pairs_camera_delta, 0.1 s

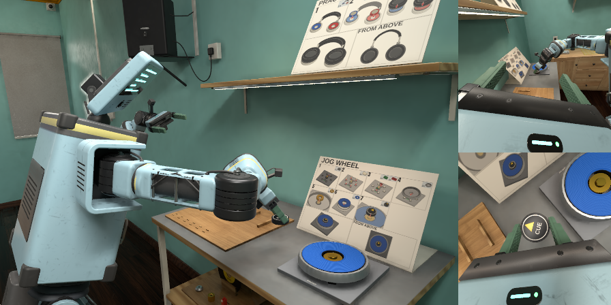R 171 212 1059, 60 75 28, 25 17 -96, 56. L -229 -120 1310, 76 15 -64, -61 51 -60, 110. Base. Camera 538, -5 -98 -19

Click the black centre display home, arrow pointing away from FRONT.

R: position x=+27 y=+6 z=-33 rotation rx=+0.5 ry=+9.3 rz=+1.8 grip=-10 | L: position x=+0 y=+0 z=+0 rotation rx=+0.1 ry=+0.0 rz=-0.1 | base forward=+0 left=+0 turn_left=+0.0
